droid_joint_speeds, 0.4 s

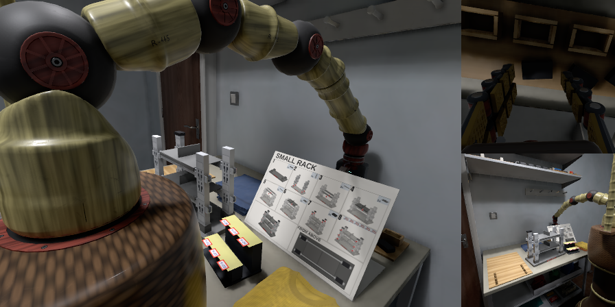R joints -1 67 20 42 0 51 -11, 819 11 83, 0 -1 -100, 21 -98 1, 59. Torso joints 422. Base. Camera 40 -359 514, 55 78 -29, 82 -58 1

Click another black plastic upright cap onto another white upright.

[0.00, 0.15, 0.00, -0.07, 0.02, -0.09, 0.00, 0.55, 0.000, 0.000, 0.000, 0.000]
